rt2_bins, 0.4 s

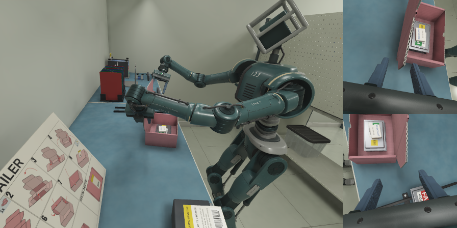R 585 -222 199, 17 53 -83, 96 9 25, 73. L 613 170 171, -4 -64 -77, -100 3 3, 44. Base. Camera 510 883 532, -2 -91 -41, -100 -1 9

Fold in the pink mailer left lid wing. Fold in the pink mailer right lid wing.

0 138 149 117 156 180 115 85 128 126 125 128 128 128 152 128 128 128
